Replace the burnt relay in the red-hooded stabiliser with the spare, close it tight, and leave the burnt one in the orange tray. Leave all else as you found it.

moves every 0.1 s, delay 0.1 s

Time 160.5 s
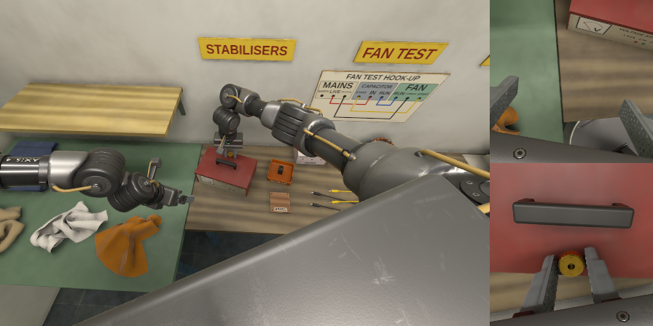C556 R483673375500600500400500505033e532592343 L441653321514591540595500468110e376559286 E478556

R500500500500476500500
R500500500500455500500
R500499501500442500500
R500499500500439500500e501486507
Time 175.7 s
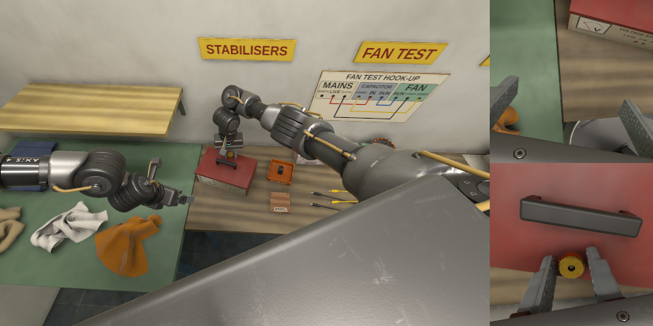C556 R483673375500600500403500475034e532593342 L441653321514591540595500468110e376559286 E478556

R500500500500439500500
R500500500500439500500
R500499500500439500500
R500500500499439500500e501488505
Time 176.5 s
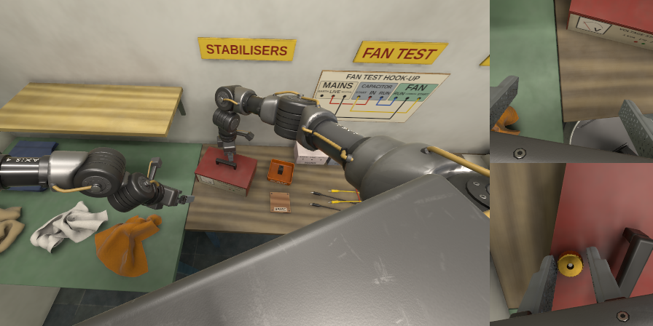C556 R483673375500600500533500406034e532586346 L441653321514591540595500468110e376559286 E478556

R500499500500439500500
R500500499500439501500
R500500500500439501500
R500500500500439500500
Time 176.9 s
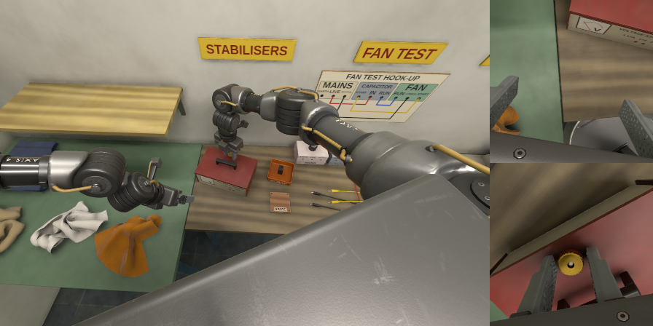C556 R483673375500600500592500461034e532583347 L441653321514591540595500468110e376559286 E478556

R500500500500439500500
R500499500500438500500
R500500500500439500500
R500500500500439500500
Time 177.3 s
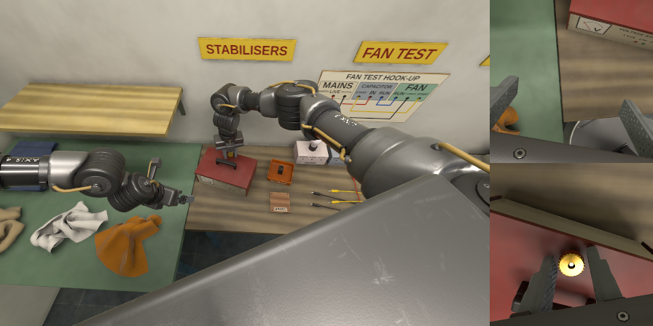C556 R483673375500600500591500542034e531578348 L441653321514591540595500468110e376559286 E478557

R500500500500439500500
R500499500500439500500
R500499499500438500500
R500499500500439500500
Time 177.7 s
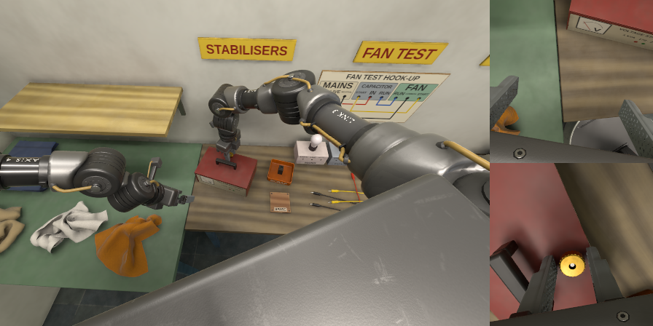C556 R483673375500600500530500595034e529573349 L441653321514591540595500468110e376559286 E478556

R500500500500438500500
R500500500499439500500
R500500499499439500500
R500500500500439500500
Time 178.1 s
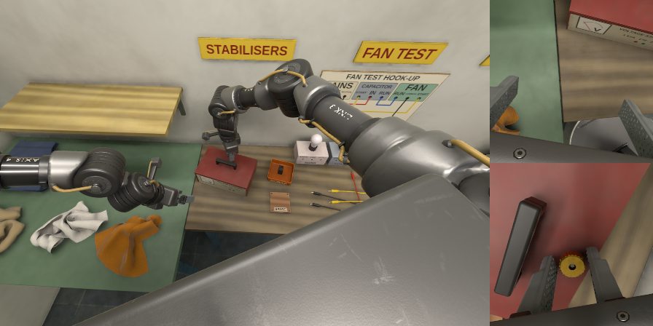C556 R483673375501600500450500586034e526568350 L441653321514591540595500468110e376559286 E478556

R501500500500451501500
R500499500500473501500
hold
R500500500500499500500
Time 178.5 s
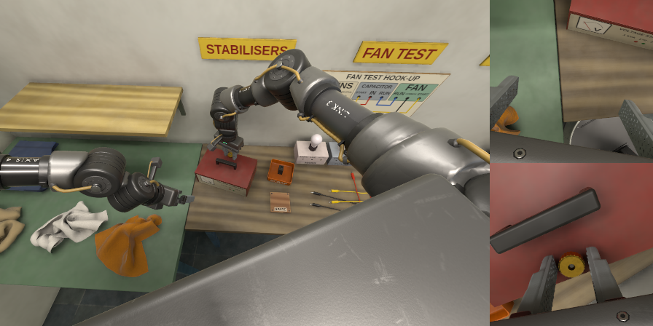C556 R483673375500600500412500547034e526565350 L441653321514591540595500468110e376559286 E478557

R500500500500500500467
hold
hold
hold
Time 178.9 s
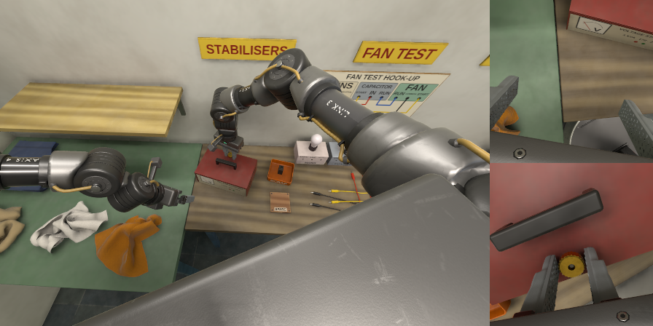C556 R483673375500600500412500547023e526565350 L441653321514591540595500468110e376559286 E478556

hold
hold
R500500500500513500500
R500500500500535500500
R500500500500553500500
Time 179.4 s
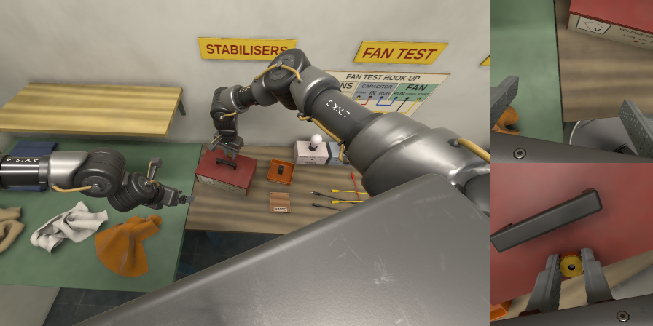C556 R483673375500600500418500557023e526566350 L441653321514591540595500468110e376559286 E478556

R501501500500559500500
R501501499500561500500
R501501499500560500500
R501501499500561500500
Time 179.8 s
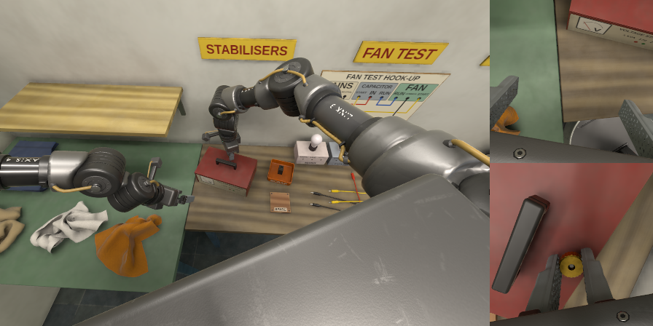C556 R483673375500600500483500598023e529572350 L441653321514591540595500468110e376559286 E478557

R501501499500561500500
R501501499500561500500
R501501498500560500500
R501501498500560500500
